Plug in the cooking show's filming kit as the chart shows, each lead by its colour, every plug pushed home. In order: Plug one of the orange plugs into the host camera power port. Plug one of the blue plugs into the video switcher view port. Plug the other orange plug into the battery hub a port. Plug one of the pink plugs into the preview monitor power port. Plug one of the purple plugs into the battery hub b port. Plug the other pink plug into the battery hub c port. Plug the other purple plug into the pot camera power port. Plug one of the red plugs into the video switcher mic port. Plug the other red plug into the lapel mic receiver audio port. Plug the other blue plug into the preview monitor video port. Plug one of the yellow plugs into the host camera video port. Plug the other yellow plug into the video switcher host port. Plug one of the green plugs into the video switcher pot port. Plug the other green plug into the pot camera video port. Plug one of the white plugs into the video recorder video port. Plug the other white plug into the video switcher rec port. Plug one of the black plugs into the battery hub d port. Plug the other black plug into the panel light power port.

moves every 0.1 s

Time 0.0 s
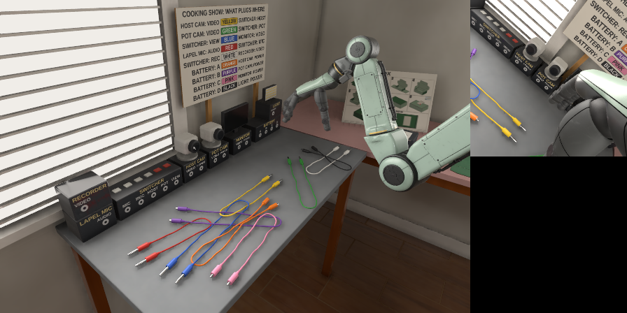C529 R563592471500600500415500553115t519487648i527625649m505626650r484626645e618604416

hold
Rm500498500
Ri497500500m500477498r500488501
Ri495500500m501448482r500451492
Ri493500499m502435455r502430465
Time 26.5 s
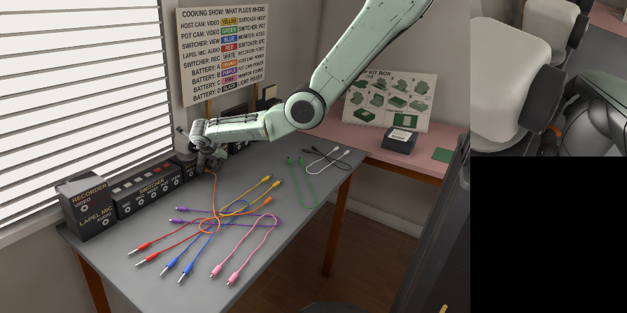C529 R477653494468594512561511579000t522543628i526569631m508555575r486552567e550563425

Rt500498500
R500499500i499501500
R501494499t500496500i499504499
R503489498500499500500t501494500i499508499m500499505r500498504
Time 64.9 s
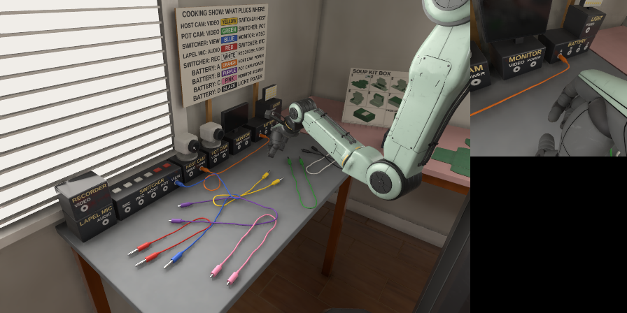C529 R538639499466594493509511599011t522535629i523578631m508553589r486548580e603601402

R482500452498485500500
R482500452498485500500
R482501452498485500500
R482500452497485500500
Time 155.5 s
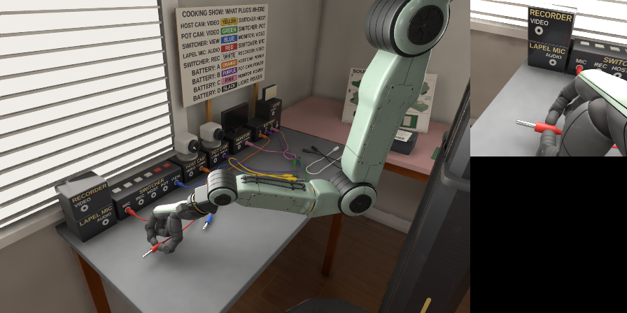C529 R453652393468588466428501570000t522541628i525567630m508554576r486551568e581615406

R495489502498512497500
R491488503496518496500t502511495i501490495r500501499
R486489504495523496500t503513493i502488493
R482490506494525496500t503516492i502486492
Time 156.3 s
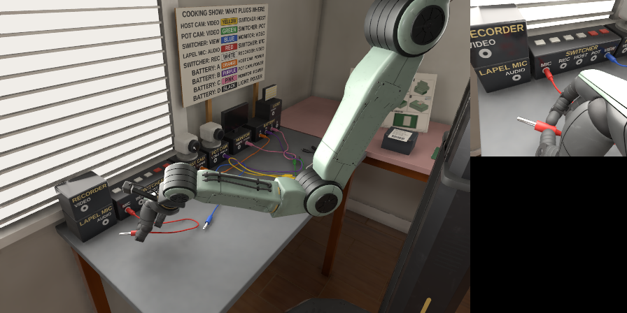C529 R440645398456587477488520597000t523542628i525567630m508554576r486552567e554610400

R478500507493526499500t503521488
R479501508492527500500
R480505508492527500500
R483511508493526501500
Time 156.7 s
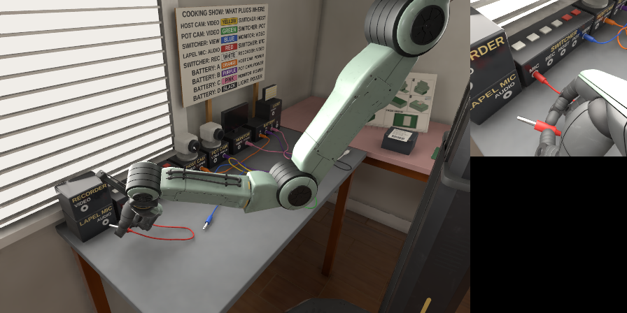C529 R430646402448585487528532591000t523542628i525567630m508554576r486552567e538602397

R486514508494524502500
R489514507494522502500
R491512507495517502500
R491509507498510501500
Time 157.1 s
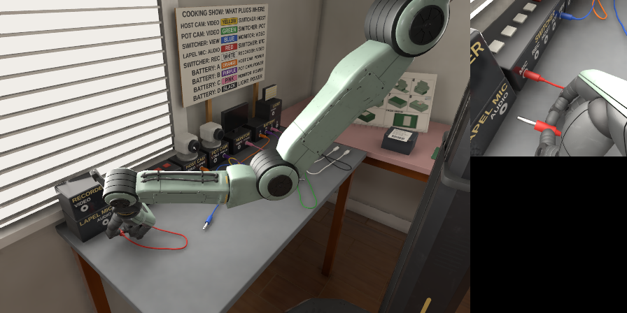C529 R424652406443582498555540573000t523542628i525567630m508554576r486552567e527595396

R493505506499505500500
R497502503
Rt503520488i504482488
Rt502516491i502485491m500501499r500501499
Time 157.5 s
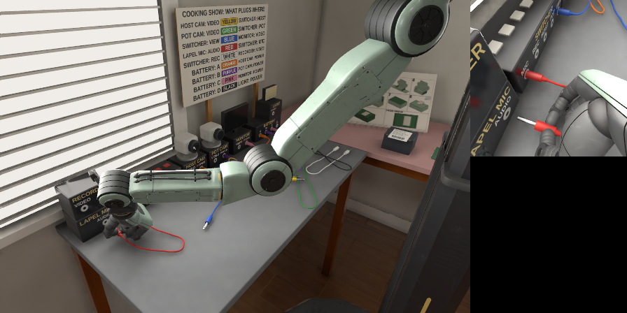C529 R422654407443582499558541570000t523542628i525567630m508554576r486552567e524592397

Rt502511494i502489494m500501498r500501498
Rt501509495i501491495r500501499
hold
Rm500499501r500500501
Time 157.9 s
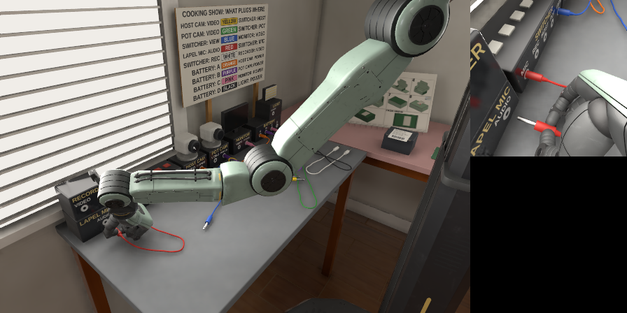C529 R422653407443582499558541570000t523541628i525567631m508555574r486553566e524592397

hold
R499499502500499499500
R496498506498498498500
R493498507498498498500
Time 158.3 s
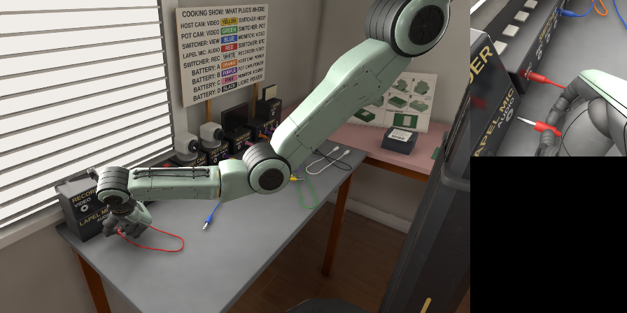C529 R421653409445583497557541571000t523541628i525567631m508554575r486553567e523592397

R493499506
R494499505
R496500504
R496500504
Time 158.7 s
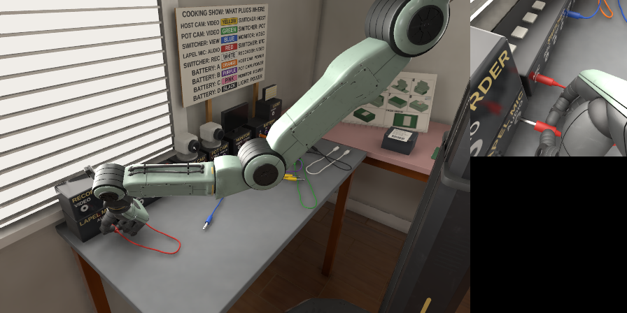C529 R419653411445584497557540571000t523541628i525567631m508554575r486553567e520589398

R495499504
R496499503
Rt502511495i502490495r500499501
Rt502510495i502491495
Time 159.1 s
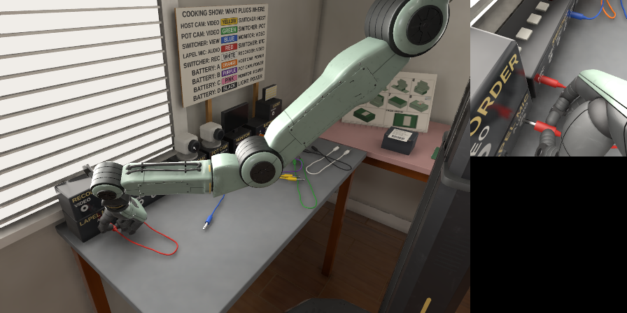C529 R417653412445584497557541571000t523541628i525567631m508554575r486552567e519588399

hold
Rt501510496
R499500501
R497499503501500501500
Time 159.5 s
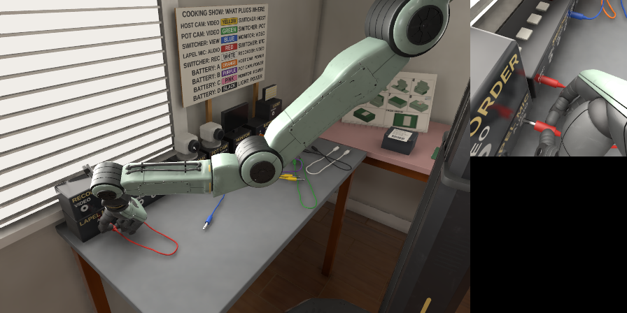C529 R417653412445583497557541571000t524542628i525567631m508554575r486552568e519588399

R496499504501501502500t501511495i502490494
R495499504501501502500
R494499504502501502500t502513493i502487492
R493499505t502515492i502485491
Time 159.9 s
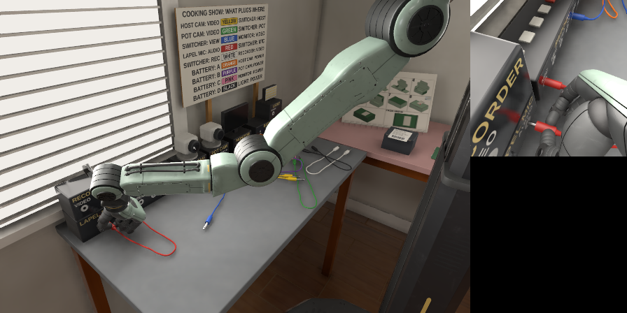C529 R415653413443582499557540571000t523542628i524568631m508554575r486552568e518587399

R493499505500500500500t503517491i503483490
R493498506t503519489i504482488
R492498506t504521488i503479486
R491498507
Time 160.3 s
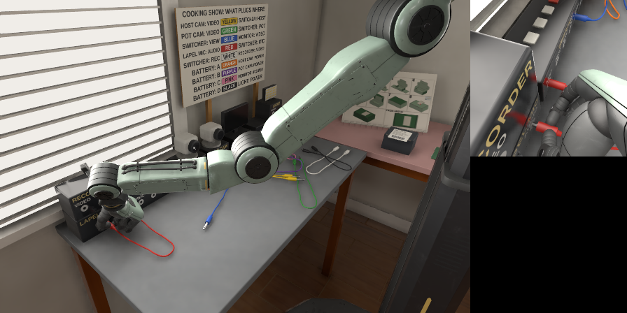C529 R414653415443582499558540571000t521542628i525568631m508554575r486552568e516585399

R491498507
R491498507
R492498506
hold
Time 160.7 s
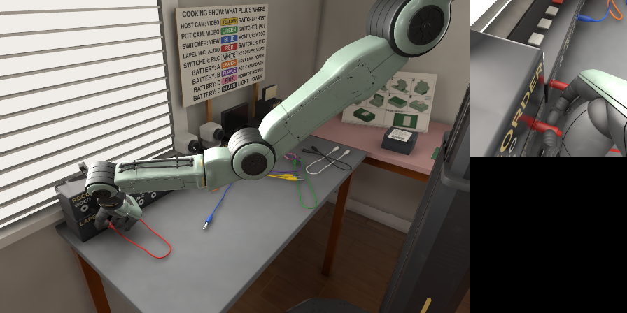C529 R413653416444583499558540571000t521542628i525568631m508554575r486552568e514583400

R495498504
R497498503
R497498502
hold
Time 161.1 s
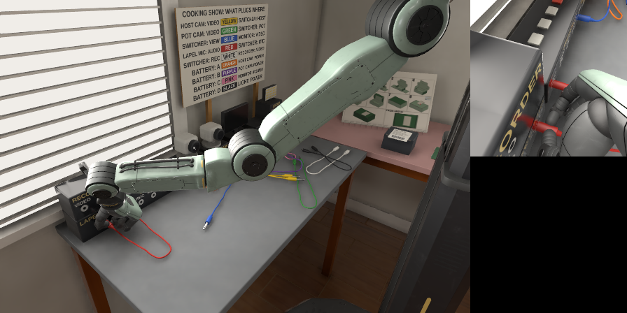C529 R413653416443582499558540571000t521542628i525568631m508554575r486552568e514584400

hold
R498499502t502511495i502489494
R500499501t499500500i500499500
Rt500499500i500501500
R500500501t500499500
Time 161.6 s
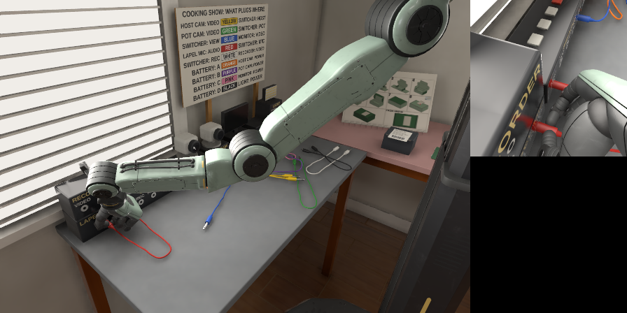C529 R413653416443582499557540571001t521541628i524569631m508554575r486552568e515584400

Rt500499500i500501500
R500499500i500502500
R501493500t500495500i499506499m500500501r500500501
R503487499500498500500t501493500i499510499m500499506r500498505
R506482496501494500500t501495500i499507499m500499507r500497508
